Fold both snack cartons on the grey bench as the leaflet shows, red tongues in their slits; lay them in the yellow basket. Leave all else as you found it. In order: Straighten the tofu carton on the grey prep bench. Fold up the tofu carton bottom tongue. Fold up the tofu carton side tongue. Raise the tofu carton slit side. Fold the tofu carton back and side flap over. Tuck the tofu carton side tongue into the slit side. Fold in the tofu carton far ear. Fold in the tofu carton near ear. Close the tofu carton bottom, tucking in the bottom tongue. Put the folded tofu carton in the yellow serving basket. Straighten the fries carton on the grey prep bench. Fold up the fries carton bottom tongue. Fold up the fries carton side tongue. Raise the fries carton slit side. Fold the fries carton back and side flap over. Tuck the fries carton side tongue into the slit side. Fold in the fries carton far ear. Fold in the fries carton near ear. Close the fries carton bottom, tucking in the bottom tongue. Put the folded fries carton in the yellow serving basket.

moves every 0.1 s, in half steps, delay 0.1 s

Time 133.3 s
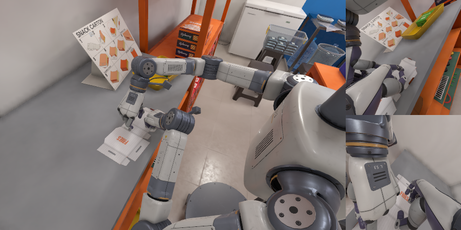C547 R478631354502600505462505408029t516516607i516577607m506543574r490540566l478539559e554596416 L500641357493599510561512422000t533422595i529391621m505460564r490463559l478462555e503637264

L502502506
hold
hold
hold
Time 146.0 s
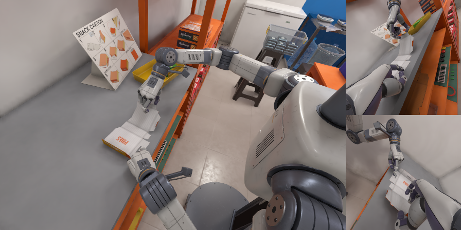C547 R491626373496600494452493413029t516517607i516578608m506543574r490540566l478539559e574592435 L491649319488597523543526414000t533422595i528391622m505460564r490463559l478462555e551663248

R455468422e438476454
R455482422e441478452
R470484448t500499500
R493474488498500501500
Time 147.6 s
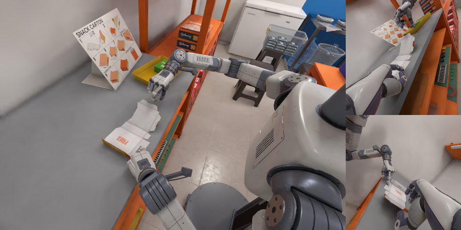C547 R498625383476587457458451424030t516516607i516578608m506543574r490540566l478539559e595607440 L491649319489597524543526414000t533422595i529390621m505460564r490463559l478462555e551663248

hold
R496520500502496499500t501503499i501495500
R492538498t501504499
R488542489t501505499i501495500
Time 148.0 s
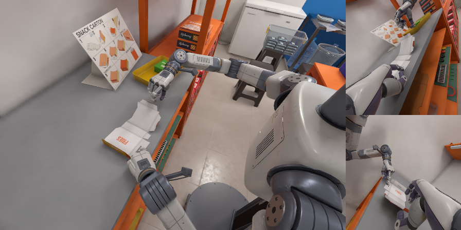C547 R498626383476587458458451423029t516516607i516577608m506543574r490540566l478539559e594608440 L491649319489597524543526414000t533422595i529390621m505460564r490463559l478462555e551663248

R484530479499498498500t500505500i500495500
R483520473i500495500
R483512473500500500500t500502500i500495500
R486500478t501501500i501495500
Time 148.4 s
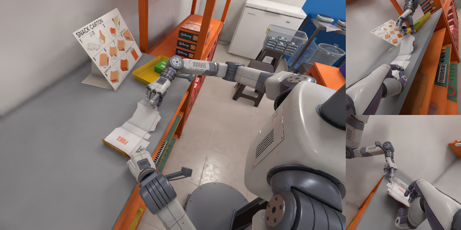C547 R496632380478587457459452423021t516522606i517571608m506543574r490540566l478539559e591611438 L491649319489597523543526414000t533422595i529390621m505460564r490463559l478462555e551663248

R489486483t501503500i501495500
R489478483503500498500t501504500i501495500
R487476480508500495500t500504500i500495500e475468502
R485476476516500492500t500504500i500495500
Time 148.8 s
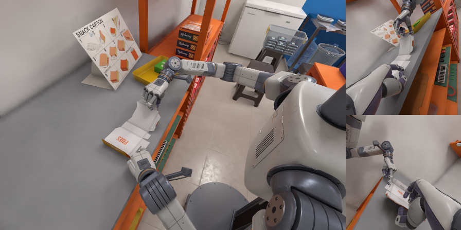C547 R493630375478588458459452422014t517525606i518564608m506543574r490540566l478539559e588610437 L491649319489597523543526414000t533422595i529390621m505460564r490463559l478462555e551663248

R483478473521500489500t500504500i500495500
R484480470523500488500t500504500i500495500
R482482471525500487500t501504500i501495500
R484486475523500488500t501504500i501495500
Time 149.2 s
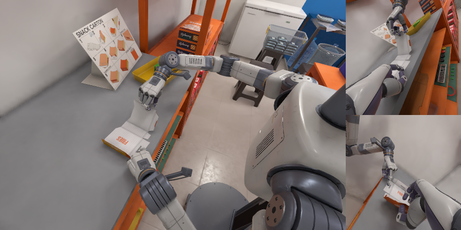C547 R490626370485594470456467417006t517530607i518558608m506543574r490540566l478539559e580601436 L491649319489597523543526414000t533422595i529390621m505460564r490463559l478462555e551663248

R485490476520500490500t500504500i501495500
R487492480516500492500t500504500i501496500
R489494483513502494500t500504499i500497499
R494498490507500496500t500500499
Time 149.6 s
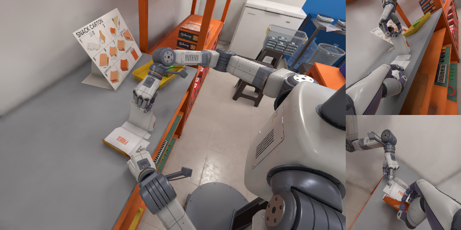C547 R488623365492598484454482413000t518534607i519552608m506543574r490540566l478539559e571594432 L491649319489597523543526414000t533422595i529390621m505460564r490463559l478462555e551663248

R494500494505500497500t500502498i500497498m500500498r500500498l501500499
R491500489508500495500t501504497i501495497m500500497r500500497l501500497
R486500478515500493500t501505497i501495497m500500497
R484500470518500491500t500507497i501494497m500500497r500500497l501500497
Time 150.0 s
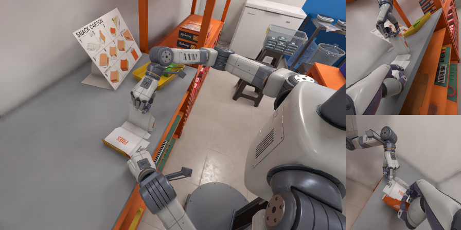C547 R487622363495599490453489412000t518536606i520549607m506544572r490540564l479539558e567591430 L491649319489597523543526414000t533422595i529390621m505460564r490463559l478462555e551663248

R483500468520500490500m500500497r500500497l501500498
R477504463525500487500m500500497l500500498e445454450
R475506457530500484500m500500497r500500497l500500498e438454435 Li499510504
R484496470t501508497m500500497l500500498e460468455
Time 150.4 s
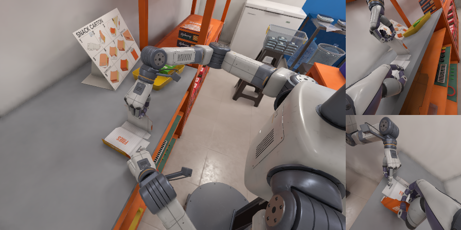C547 R484623357503600505453506412000t518536606i521548607m506544570r491540561l479539555e557584422 L491649319488597523543526414000t533422595i529390621m505460564r490463559l478462555e551663248

R493484488m500500497r499500497l500501498
R494480494503500498500 Li499510503
R486480481508500495500m500500497r500501498l500501499 Li499510503
R479486463515500493500
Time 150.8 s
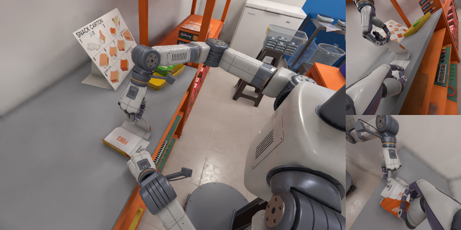C547 R482620353508599514454516413000t518537606i521549607m506545566r490540558l479540553e552578416 L491649319488597523543526414000t533422595i528390622m505460564r490463559l478462555e551664248

R475492457518500491500 Li500510503
R472500452521500489500i500494496m500500498r499501499l500501499
R471506450523500488500
R480506465516500492500 Li499511503
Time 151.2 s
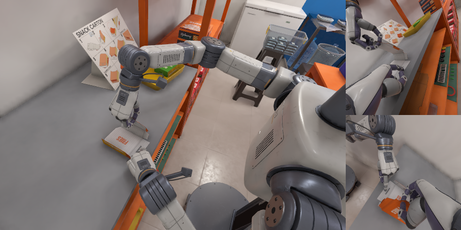C547 R477618345514595526455530416000t518537606i521549607m506545564r490541557l479541552e543573402 L491649319488597523543526414000t533422595i529390621m505460564r490463559l478462555e551664248

Rr500502499
hold
R498502504500498500500
R497502499
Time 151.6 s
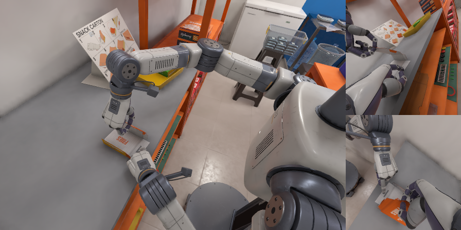C547 R475618341518593533456537418000t518537606i520549607m506545562r490543556l478541551e540572394 L491649319489597523543526414000t533422595i529390621m505460564r490463559l478462555e551664248

hold
hold
hold
R502500506497500502500t501503498i500497498
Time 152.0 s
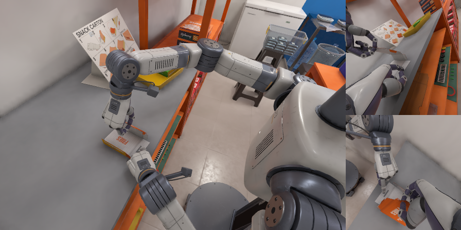C547 R475618341517593533457538418000t518537606i520549607m506545562r490543556l478541551e540572393 L491649319489597523543526414000t533422595i529390621m505460564r490463559l478462555e551664248

R504496514490500504500t500499500i500499500 Li499511504
R514490534480500510500t500498500i500502501e528506567
R525484551471500514500t500496500i500504501e550512598
R526486552471502514500t499490500i499515500m500499503r500499502l500499502e551524593
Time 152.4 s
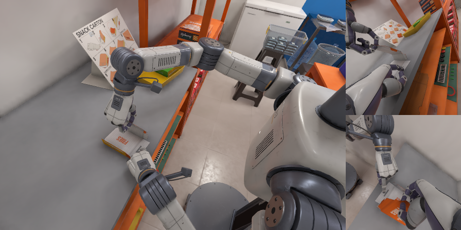C547 R477617343514595527456531416000t518535606i520549608m506545562r490543556l478541551e543573400 L491649319489597524543526414000t533422595i529390621m505460564r490463559l478462555e551663248

R519492542476500510500t498481501i497524499m500499507r500496503l501497503e543528568
R514492534480500510500t498483503i497519499m500498507r500499505l501498505
R515490535482500509500t499491501i497515500m500499507r500499503
R519480542479500508500t500497499i498507500m500500505r500501505
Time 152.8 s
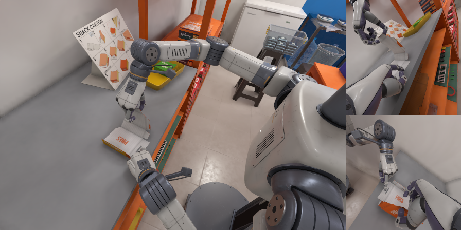C547 R481615352505599509454511412024t516519608i518571608m506543568r490540559l479539554e553577417 L491649319489597524543526414000t533422595i529390621m505460564r490463559l478462555e551663248

R523470552476500510500m500501504l500500502
R530478566472500513500t500500499
R532494581470500516500r500500502l500500502
R535508589469500515500e589554560 Li498512503
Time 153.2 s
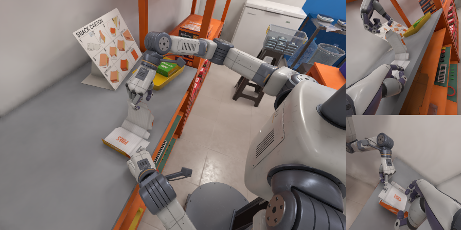C547 R486610362496600493453492412030t516516607i516578608m506543574r490541564l478539557e564583429 L491649319489596524543526414000t533422595i529390621m505460564r490463559l478462555e552663248

R533512586471500514500l501500502e587550549
R525512567476500510500r500499501e568538533
R517510546484500508500l500500501e545528519
R507504522
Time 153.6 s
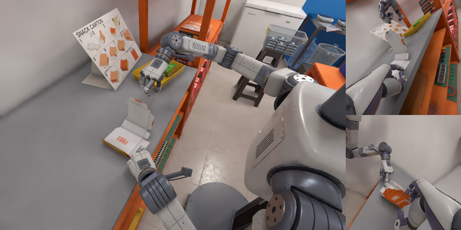C547 R493611378486595473455469416030t516516607i516578608m506544574r490541565l479539559e582593439 L491649319489597524543526414000t533422595i528390621m505460564r490463559l478462555e551663248

R500502507 Li499511504
hold
Li500511504
hold
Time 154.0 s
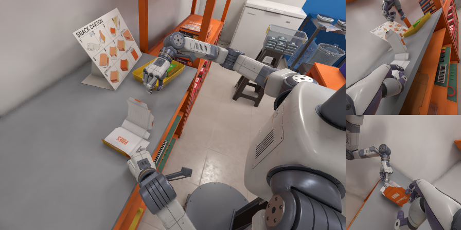C547 R494611381484594470456466417030t516516607i516578608m506544574r490540566l478539560e584595440 L491649319489597524543526414000t533422595i528390621m505460564r490463559l478462555e551663248

R496512498497500499500
R492528491494500502500 Li499512503
R490552488492500503500
R491578489
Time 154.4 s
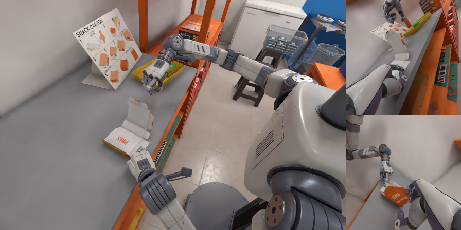C547 R494614380484593468456464418030t516516607i516578608m506544574r490540566l478539560e584597439 L491649319489597524543526414000t533422595i529390621m505460564r490463559l478462555e551663248

R487592480
R479590463e486538481
R474580450e473530477
R471570447
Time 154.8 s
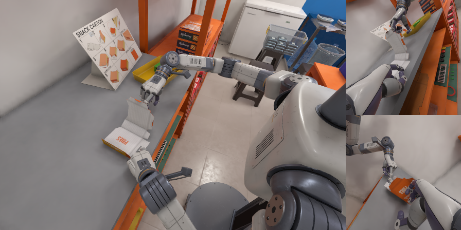C547 R492628376483593466456462418030t516516607i516578608m506544574r490540566l478539560e583606436 L491649319489597523543526414000t533422595i529390621m505460564r490463559l478462555e551663248

R471552450495500503500
R472526452485500510500 Li499512504
R474508455478502514500
R478502457475500513500
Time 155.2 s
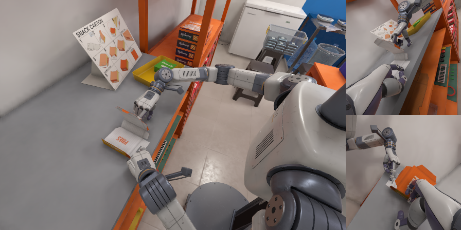C547 R485641364481590462458457420030t516516607i516578608m506544574r490540566l478539560e578613431 L491649319489597523543526414000t533422595i529390621m505460564r490463559l478462555e551663248

R477500460480500510500
R477498460
R479494463502500499500e473488487
R479490466510500494500e464468492
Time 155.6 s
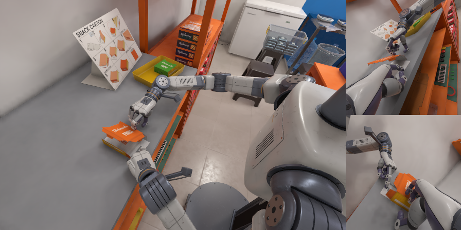C547 R480640354474583450461444427030t516516607i516578607m506544574r490540566l478539560e575621425 L491649319489597523543526414000t533422595i529390621m505460564r490463559l478462555e551663248

R480488468513500494500e462462493
R484492470513500494500
R486494478508500495500
R490498488508500495500
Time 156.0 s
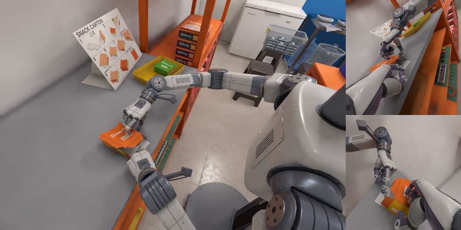C547 R477638348478587457459452423030t516516607i516578607m506544574r490540566l478539560e568614423 L491649319489597523543526414000t533422595i529390621m505460564r490463559l478462555e551663248

R495504492515500493500
R496506493523500488500
R496508493528500485500
R495508496530500484500
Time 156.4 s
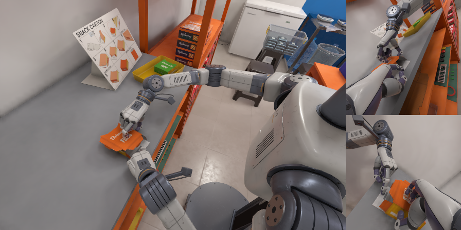C547 R476639346483593466457462418030t516516607i516578608m506544574r490540566l478539560e563608422 L491649319489597523543526414000t533422595i529390621m505460564r490463559l478462555e551663248

R498506501523500488500 L498508501
R502504506 L496496505
R501504509 L495486508
R502504506 L496478505i499508503
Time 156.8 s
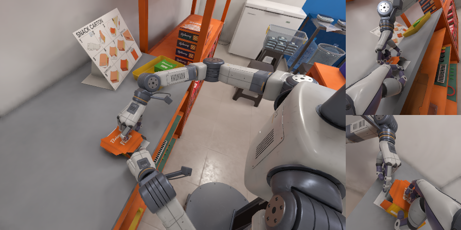C547 R476640346491598481454479413030t516516607i516578607m506544574r490540566l478539560e558601420 L490648319489597523543525413000t533422595i529393622m505460564r490463559l478462555e549663249

L497470492497502499500
L498464475501506502500i500496499
L492462460i500494498
Ri500499501 L480464453504500502500i500493497
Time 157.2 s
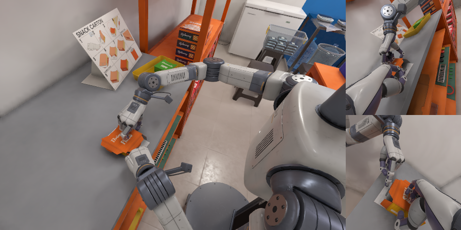C547 R476640347491598481454479414030t516516607i516578607m506544574r490540566l478539560e559601420 L490642318490597522542524412000t533422595i528400625m505460564r490463559l478462555e543662249

L468472456503490501500i501493497e482492490
L460484466502478499500e489496502
L454492479500472500500e488498507
L453498489500476500500e486498509
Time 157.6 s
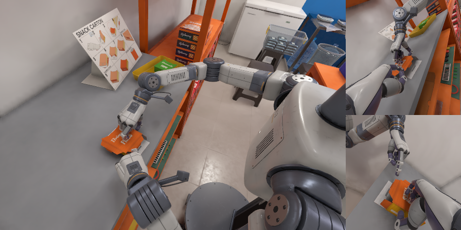C547 R476640347491598481454479414030t516516607i516578607m506544574r490540566l478539560e559601420 L484636309487597523547526416000t533422595i529391621m505460564r490463559l478462555e539660247

L451502500500492500500e475492509
L446504512500512500500
L452504518498522501500
Ri499499500 L465502515500520500500
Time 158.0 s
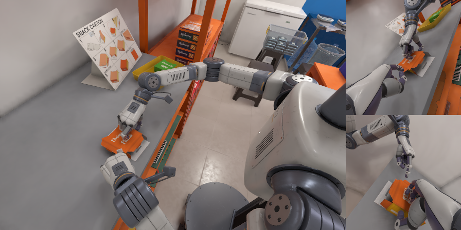C547 R476640347491598481454479414030t516516607i516578608m506544574r490540566l478539560e559601420 L474636309486597522552526419000t533422595i529390621m505460564r490463559l478462555e534658248

L480502510501512502500
Ri499500501 L492502505
hold
hold
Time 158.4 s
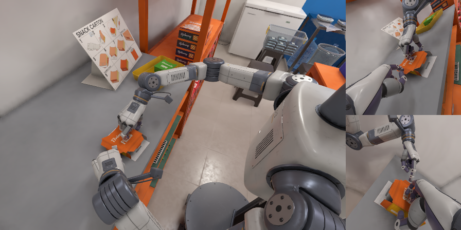C547 R476640347491598481454479414030t516516607i516577607m506544574r490540566l478539560e559601420 L469637311488597523544526414000t533422595i529390621m505460564r490463559l478462555e529656249

hold
L499510498
L499520498
L499528498499500498500
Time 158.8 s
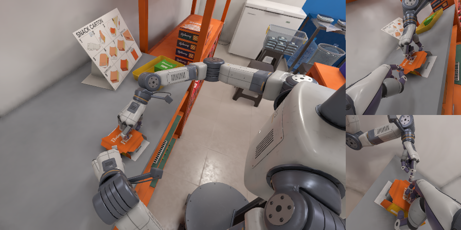C547 R476639347491598481454479414030t516516607i516578608m506544574r490540566l478539560e559601420 L469637311488597523544526414000t533422595i529390621m505460564r490463559l478462555e530656249

R500504500 L498526501
L501526502
L503528505
R500504500 L504524510i500502501
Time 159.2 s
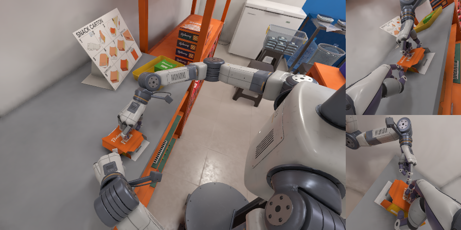C547 R476639347491598481454479414029t516516607i516577608m506544574r490540566l478539560e559601420 L469642311488597523544526414000t533422595i529388620m505460564r490463559l478462555e533658248

Ri499501500 L505516511i500502501
L507510515
Ri499502500 L508506516
L505502511
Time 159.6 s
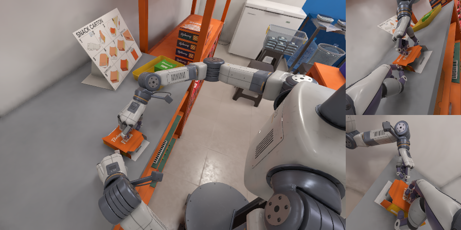C547 R476640347491598481454479414029t516516607i516577607m506544574r490540566l478539560e559601420 L470646313488597523544526414000t533422595i528391622m505460564r490463559l478462555e536659248

Ri499502501 Li501499500
Li502499500
Li502498499
Li503498499
L497496492500498500500i503497499e503502505
L492490476500490500500
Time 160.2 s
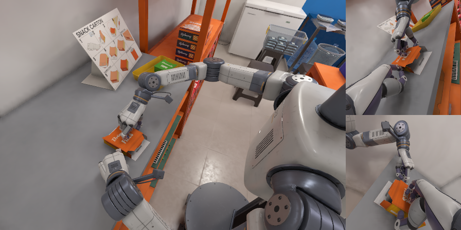C547 R476640347491598481454479414030t516516607i516578607m506544574r490540566l478539560e559601420 L470646314488597523545526414000t533422595i528392622m505460564r490463559l478462555e536659249

R501498502498500501500 L488478465501480502500
R502490506493500504500 L483464461500470500500i499501500
R500480504498500501500 L484454467500464500500
R496468498511500495500i500499500 L487448475500462500500
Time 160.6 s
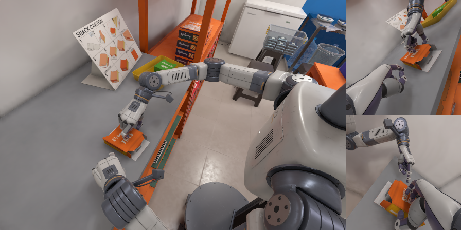C547 R476638348489597479455476414030t516516607i516579608m506544574r490540566l478539560e560601421 L467640307485597521558526423000t533422595i530390621m505460564r490463559l478462555e536659249

R485464484521500489500e459442472 L488454481500466500500
R471472473525500487500e447436453 L490466485500476500500
R466482472523500488500 L495482492500486500500
R469488477518500491500i500500499 L498492497
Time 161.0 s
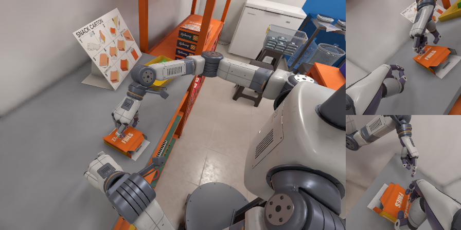C547 R473632345497600493454492412030t516516607i516578608m506544574r490540566l478539560e553592416 L465632303480596518573526437000t533422595i529390621m505460564r490463559l478462555e531657251

R482492486511500495500 L500498500498498501500
hold
hold
R498500501
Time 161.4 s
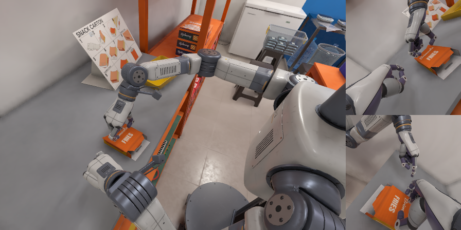C547 R470631342500600500454500411030t516516607i516578607m506544574r490540566l478539560e547587408 L465631303480596517574526438000t533422595i529390621m505460564r490463559l478462555e531657252

R498500501500500500500
hold
hold
Rt500496505i500507504m500501505r500500501
Rt501483512i500523507m498512524r499502515l501500504
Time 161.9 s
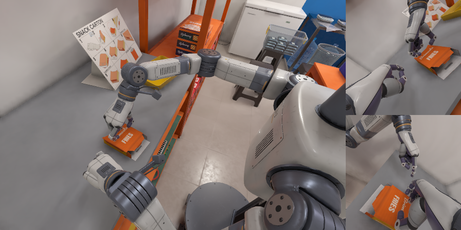C547 R469631342500600500454500411030t516516607i516578607m506544574r490540566l478539560e547587408 L465631303480596517574526438000t533422595i529390621m505460564r490463559l478462555e531657252

Rt501467511i502540503m497546540r497524541l499507529
Rt499457498i505539496m498577529r496566545l494541545
Rt498464488i505525494m500574508r497585522l489578525
Rt496480488i503513495r500566498l489575497
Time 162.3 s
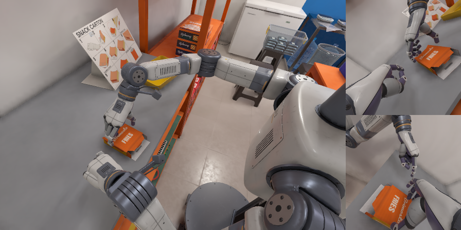C547 R469631342500600500454500411096t517484619i518616612m503585615r487563608l477546591e547587408 L465631303480596517574526438000t533422595i529390621m505460564r490463559l478462555e531657251

Rt499493494r502526492l496546478
Rt500498497r501510494l501516485
hold
Rl501503497 Lt500506508i498500501m500499500
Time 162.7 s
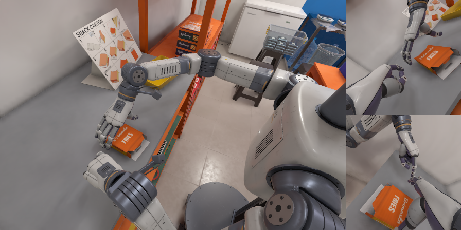C547 R469631342500600500454500411096t515464607i521629607m504630608r488626607l468622586e547587408 L465631303480596517574526438000t533422595i529390621m505460564r490463559l478462555e531657251

Lt497528524i493501502m500499503r500499501
Lt491555531i492503502m501498507r500498504l501500502
Lt487572522i490505502r500499504l501499504
Lt486563506i493503501m501499505r500499504l501500502
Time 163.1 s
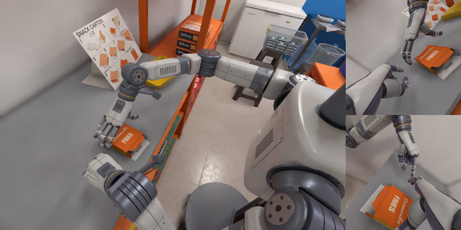C547 R469631342500600500454500411096t515464606i521629607m504630608r487631604l469625583e547587408 L465631303480596517574526438007t530447618i523391623m506459567r490462560l478462555e531657251

Lt490537497i495502500m500498504l501500502
Lt495519496l500500501
Lt498508498r500499501
Lr500499501l500499501
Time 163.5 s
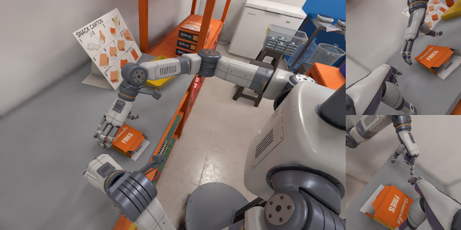C547 R469631342500600500454500411096t515464606i521629607m504630608r487631604l469625583e547587408 L465631303480596517574526438066t516508624i516397625m506457574r490461564l479462558e531657251

Lr500499501
R500502500t500504504i501494505m500494505r500494505l502495506 Lt500495501i500505500r500499501
R503512501t500510509i501490508m500490509r500490509l503491510 Lt500489501i500511500
R504526502501502502500t500504504i500499500m499500500r500495505l501496505 Lt500485501
R502536503t500500501i500497503m500497503r500497502l501497503 Lt500487500
